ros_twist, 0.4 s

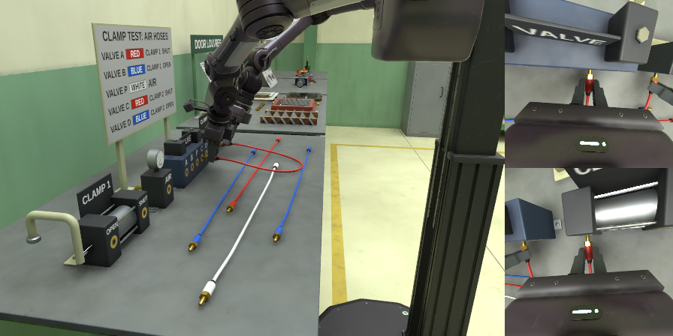R 560 -209 49, 32 25 -91, 1 -96 -26, 14. L 561 -38 48, 25 -25 -93, 0 -97 26, 14. Base. Camera 241 1004 382, 18 -93 -32, -98 -19 0

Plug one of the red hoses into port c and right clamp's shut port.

right_twist: {linear: {x: 0.024, y: 0.000, z: 0.001}, angular: {x: -0.02, y: -0.01, z: 0.01}}
right_gripper: {position: 0.000}
left_twist: {linear: {x: 0.024, y: 0.000, z: 0.000}, angular: {x: 0.00, y: 0.00, z: 0.00}}
left_gripper: {position: 0.000}
cmd_vel: {linear: {x: -0.001, y: 0.000}, angular: {z: -0.001}}
